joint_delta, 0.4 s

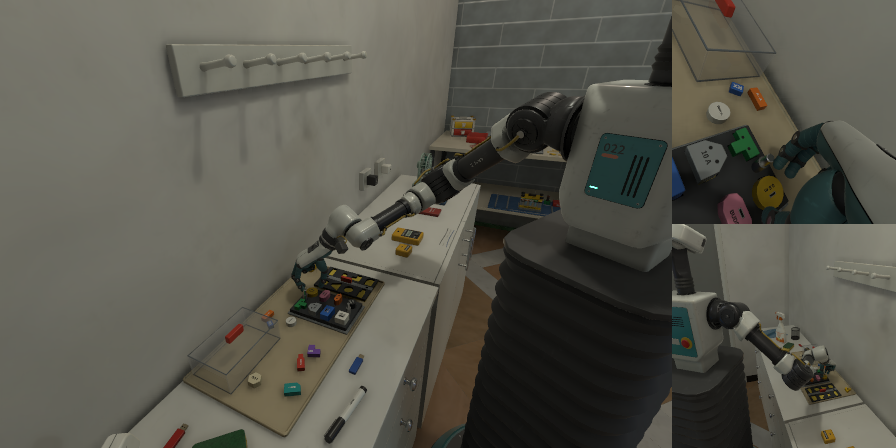R joints -15 50 93 26 -46 41, 385 -541 876, 0 1 -100, 89 -46 0, 37, tips 15 20 124, 24 73 125, 6 72 125, -10 43 56, -22 42 51. Torso joints 456. Base. Camera 743 207 1487, -46 -77 -45, -85 53 -3

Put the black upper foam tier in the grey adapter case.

R456575553524494568499t500501500i499500500m500500500r500497508l501498507 B500500500
